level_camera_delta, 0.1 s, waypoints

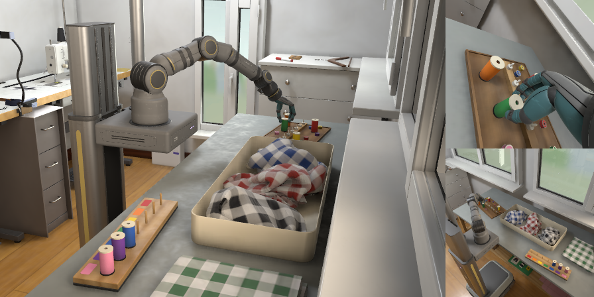R 286 520 1938, 6 100 1, 98 -6 19, 25, tips 12 17 105, 20 56 106, 5 54 106. Base. Camera 580, 1 32 95, 100 -2 0

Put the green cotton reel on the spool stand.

R497423488500500500483t502516497i499491498m500496497 B500500500
